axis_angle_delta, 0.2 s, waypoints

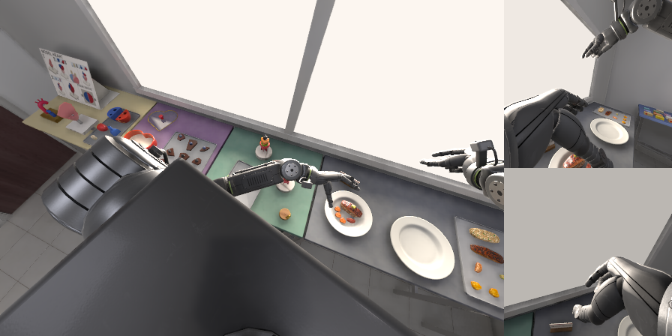R 593 -203 419, 24 51 -82, 91 -43 0, 21, tips 13 16 104, 13 63 105, 5 37 63, -9 34 55, -18 32 50. L 432 -88 281, -17 -84 -52, -88 36 -30, 81, tips 13 10 103, 18 -89 104, 3 -90 105, -11 -90 102, -24 -88 86. Base. Head 37 62. Camera 106 37 820, 38 29 -88, 60 -80 0

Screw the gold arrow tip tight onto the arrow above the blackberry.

right position: -0.1 0.0 0.1; gripper: 2.1; thumb: 0.0 0.0 0.0; index: 0.0 0.0 0.0; middle: 0.0 0.0 0.0; ring: 0.0 0.0 0.0; little: 0.0 0.0 0.0
left position: -5.1 -4.1 -3.1; rotation: 0.38 -0.56 -0.74 32.6; thumb: 0.0 0.0 0.0
base: 0.0 0.0 0.0
